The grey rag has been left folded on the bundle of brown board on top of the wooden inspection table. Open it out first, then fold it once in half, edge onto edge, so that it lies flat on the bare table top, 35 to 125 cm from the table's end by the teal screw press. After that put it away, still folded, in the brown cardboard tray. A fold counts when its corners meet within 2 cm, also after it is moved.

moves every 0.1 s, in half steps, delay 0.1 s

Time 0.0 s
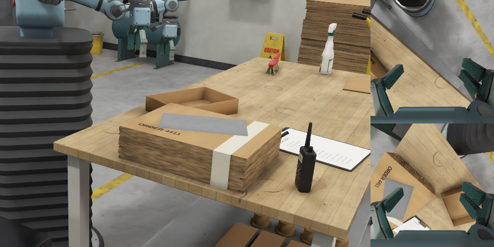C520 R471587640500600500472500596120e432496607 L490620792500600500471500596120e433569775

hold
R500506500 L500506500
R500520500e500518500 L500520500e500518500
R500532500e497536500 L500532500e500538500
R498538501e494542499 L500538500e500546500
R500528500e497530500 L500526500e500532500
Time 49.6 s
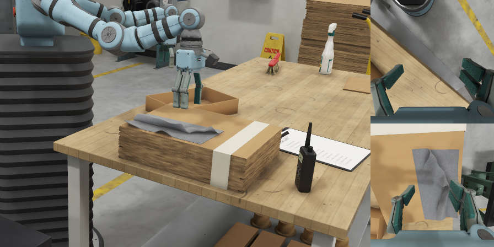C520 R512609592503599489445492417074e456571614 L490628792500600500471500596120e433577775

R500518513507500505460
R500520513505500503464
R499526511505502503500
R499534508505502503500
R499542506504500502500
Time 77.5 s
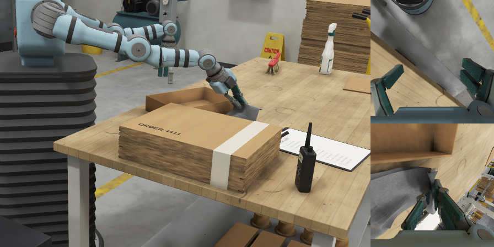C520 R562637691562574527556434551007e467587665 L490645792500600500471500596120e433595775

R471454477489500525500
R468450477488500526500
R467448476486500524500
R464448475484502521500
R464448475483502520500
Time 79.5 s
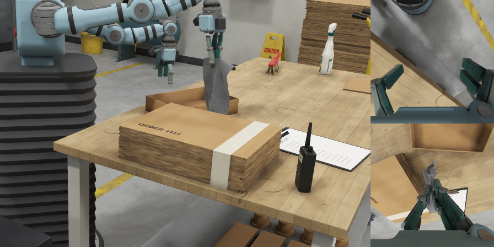C520 R532592665510599490575499567006e469554663 L490645792500600500471500596120e433595775

R478482482505498509500
R480486485505498509500
R488494492502500506500
hold
R498498501
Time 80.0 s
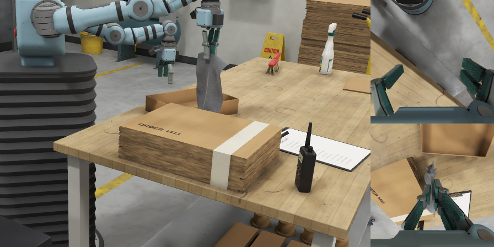C520 R527588661504600494574501567006e469552660 L490645792500600500471500596120e433595775

R498498501498500501500
hold
hold
hold
hold
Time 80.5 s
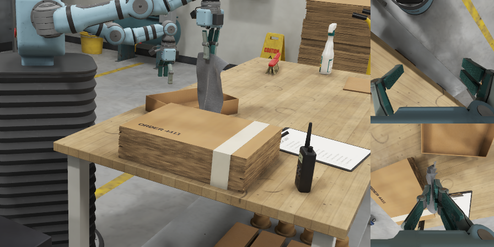C520 R527588661503600494574502567006e469550660 L490645792500600500471500596120e433595775

hold
hold
hold
hold
hold
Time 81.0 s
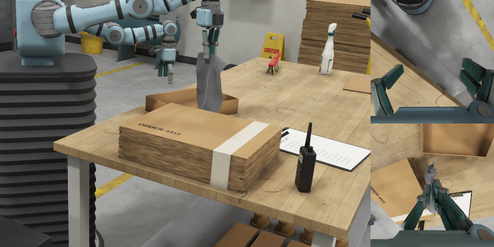C520 R527588661504600494574502567006e469550660 L490645792500600500471500596120e433595775

hold
R497506497501500502500
R495510491504500505500
R494512489505500506500
R494512489505500506500
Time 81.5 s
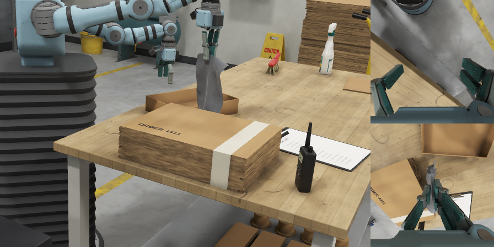C520 R527589660502600495574502567006e469551659 L490645792500600500471500596120e433595775

R494512489504500505500e502512490
R494510492504500505500
R496506495
hold
hold
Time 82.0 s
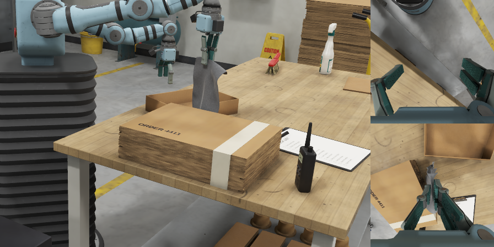C520 R526592658498600499574502567006e469551657 L490645792500600500471500596120e433595775

hold
hold
hold
R497500500
hold
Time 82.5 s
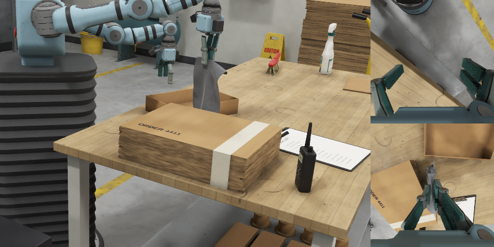C520 R526592658498600499574502567006e469551657 L490645792500600500471500596120e433595775

hold
hold
hold
R511508514498502494500
R529518528496502485500
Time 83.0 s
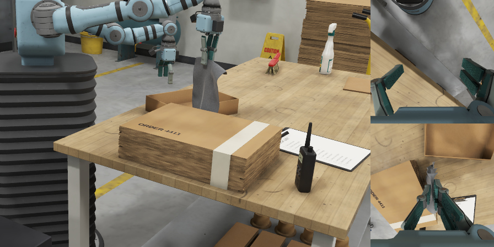C520 R526592658498600499574502567006e469552657 L490645792500600500471500596120e433595775

R542526541495502481500
R550530547496504477500
R548534546501504476500
R550540544508502478500
R549542540515502480500
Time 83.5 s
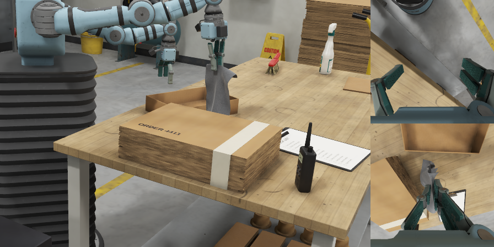C520 R535598667513599496576493565007e470559663 L490645792500600500471500596120e433595775

R548544539519502479500
R548548536523502478500
R547550534523502478500
R543548530522500479500
R539544528519500479500
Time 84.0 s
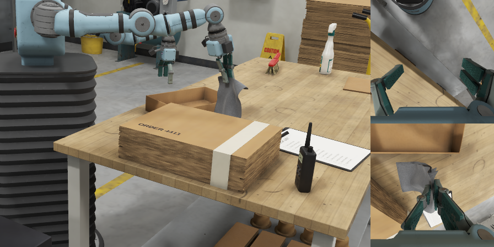C520 R548612679531594512573468560006e470567664 L490645792500600500472500596120e433595775

R535544526517500480500
R533544524516498479500
R533546524513498479500
R533548524515500477500
R530546524512502474500
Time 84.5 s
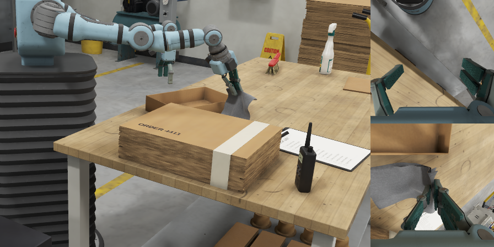C520 R556625686547585525566448555006e470577663 L490645792500600500471500596120e433595775

R529544523511502473500
R528542521510502471500
R522536518507504474500
R515520511504502483500
hold
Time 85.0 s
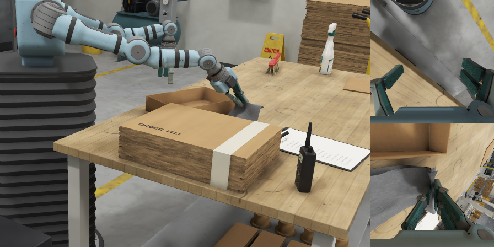C520 R563636692565570531553430548006e467589664 L490645792500600500471500596120e433595775

hold
R500500500
R500500500502500499500
R500500500
hold
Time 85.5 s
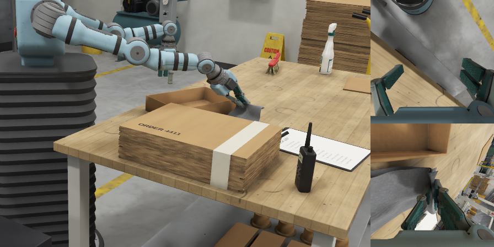C520 R564637692567568532551428547006e467589665 L490645792500600500471500596120e433595775

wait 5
R500498500500500500538
hold
hold
R500500500
hold
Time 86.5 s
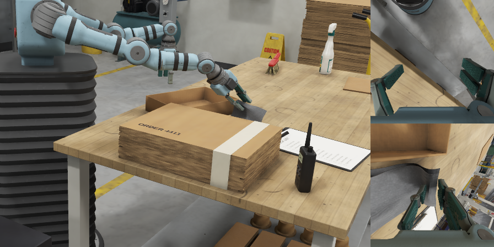C520 R564637692567568532551428547027e467589664 L490645792500600500471500596120e433595775

R500500500
R495490497500498503500
R485474492500494510500
R474464485497488515504
R465458480492480515500
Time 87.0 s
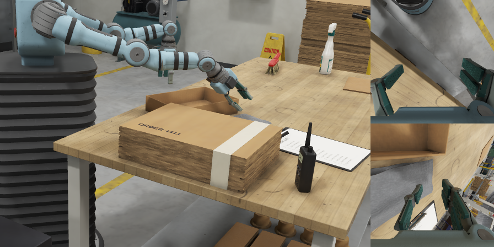C520 R563635691564570533552429548045e467591663 L490645792500600500471500596120e433595775

R464466478485476510514
R467478478478474505500
R472490482477472504513
R473494483477472504500
R474494485475472505510
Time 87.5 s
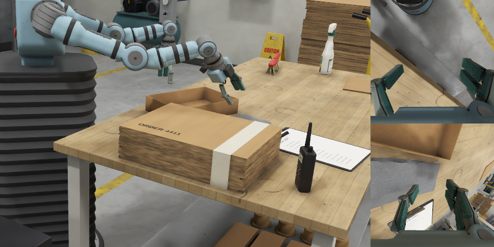C520 R554627686551579533544442568068e466593659 L490645792500600500471500596120e433595775

R476496484474472506500
R476496484474470506509
R476496484477470506500
R477496485476470509509
R477496485476472509500
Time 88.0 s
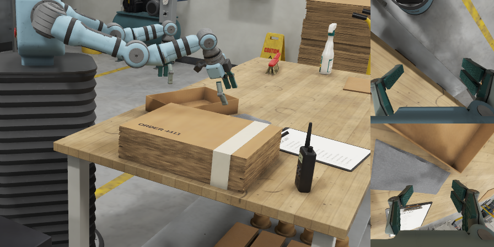C520 R548626682540588527525461589086e467590659 L490645792500600500471500596120e433595775

R477496485476472509510
R477496485476472509500
R477496485476472509510
R477496485476472509500
R476496486476472512510
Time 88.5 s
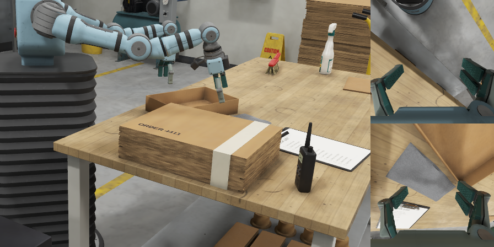C520 R542625677527595516502483599110e469585661 L490645792500600500471500596120e433595775

R476496486476472512500
R481496490482480510500
R492498496491490505500
hold
hold
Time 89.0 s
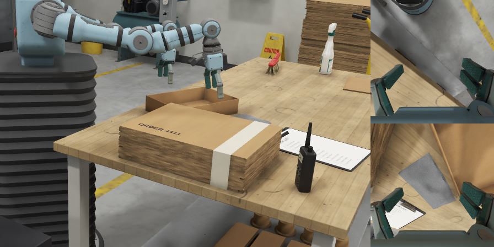C520 R538624675518598504482499598120e469580664 L490645792500600500471500596120e433595775

hold
R501502494499486498490
R501504489495472497480
R503506487493466498500
R503508487492464499478
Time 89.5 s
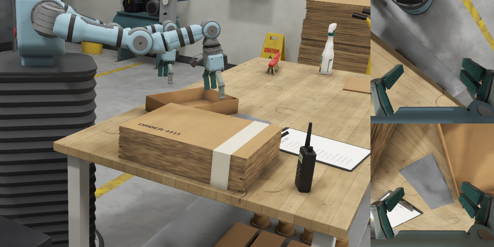C520 R538625674518598504475501597118e469581663 L490645792500600500471500596120e433595775

R503506487493466498500
R503506487493466498488
R504506489492466496500
R504506489492466496488
R501506489493464498500
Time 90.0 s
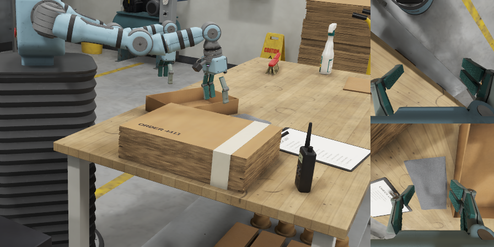C520 R539627670519598503442509581080e469582661 L490645792500600500471500596120e433595775

R501506489493466498488
R502506490493466498500
R502508490492466499488
R502508490492466499500
R501506492493466498488
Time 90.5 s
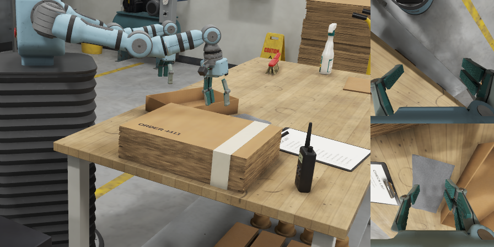C520 R539629667520598502419515556052e469583660 L490645792500600500471500596120e433595775

R501506492493466498500
R502508493493466498490
R502508493493466498500
R501510494493466498495
R501510494493466498500
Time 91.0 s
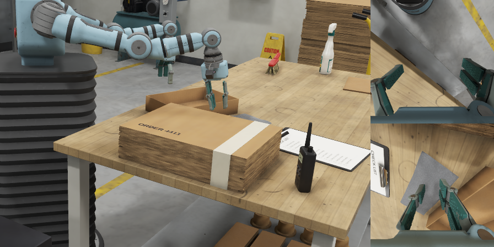C520 R540631665520598502405519526033e469584659 L490645792500600500471500596120e433595775

R501512494492466499496
R501512494492466499500
R502512496493464498495
R500514497493464498500
R499514498492466499495
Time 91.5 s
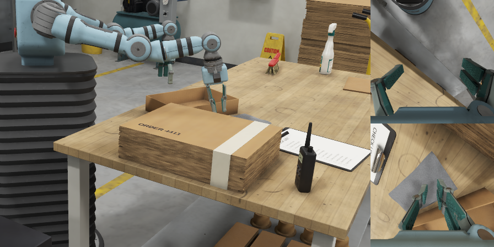C520 R540634664521598502403521492018e469585658 L490645792500600500471500596120e433595775

R500514500492466499500
R500514500492466499496
R500512500493466498500
R500514500493464498493
R500516500492466499500
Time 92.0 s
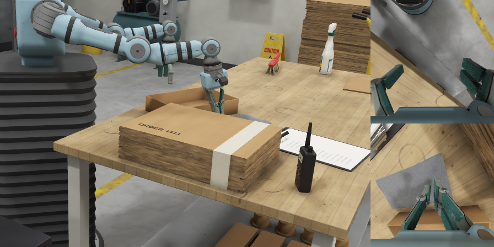C520 R540638664521598502411520459007e468587658 L490645792500600500471500596120e433595775

R500522500492468499500
R500534500496474498500
R498544501497482497500
R500536500
R500522500499498498500
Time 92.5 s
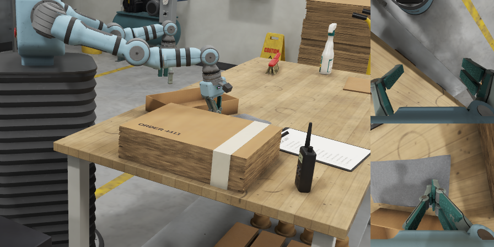C520 R540645663522598502424518437000e468589658 L490645792500600500471500596120e433595775

R500510500
hold
hold
hold
R486504496501504507500
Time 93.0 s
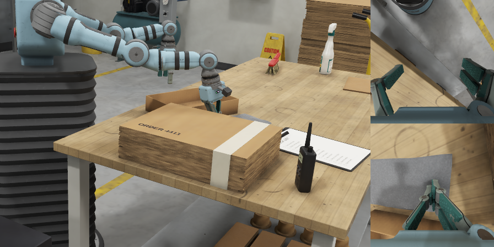C520 R540649663523597501426518435000e468590658 L490645792500600500472500596120e433595775

R470506491500506516500
R463508489501508520500
R463506489501508520500
R472502492499506514500
R482496494499504508514
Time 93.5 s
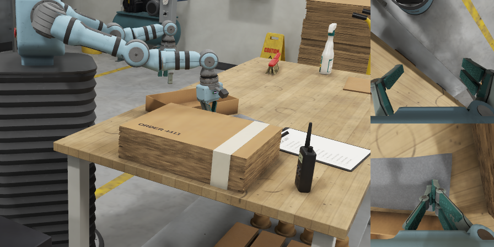C520 R534649662511599501421510439000e468590657 L490645792500600500471500596120e433595775

R485484497498504507500
R484472500498502507536
R481466503498500507500
R478462502498498507530
R478462502496498508500
